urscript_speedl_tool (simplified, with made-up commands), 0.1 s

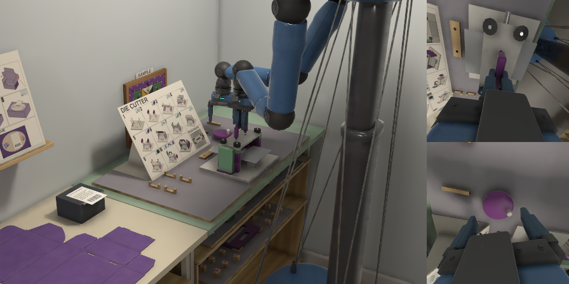R 50 900 2343, 0 100 0, 99 0 -13, 94. L 118 822 2080, 0 100 0, 86 0 -51, 15. Base. Camera 1001, 0 39 92, 100 -1 0

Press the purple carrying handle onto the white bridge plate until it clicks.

right: speedl(in_tool([0.000, 0.000, 0.000, 0.00, 0.00, 0.00]), a=5)
right: rq_move(1)
left: speedl(in_tool([0.005, 0.008, 0.010, 0.00, 0.00, 0.09]), a=5)
left: rq_move(255)
set_base([0.000, 0.000, 0.00])
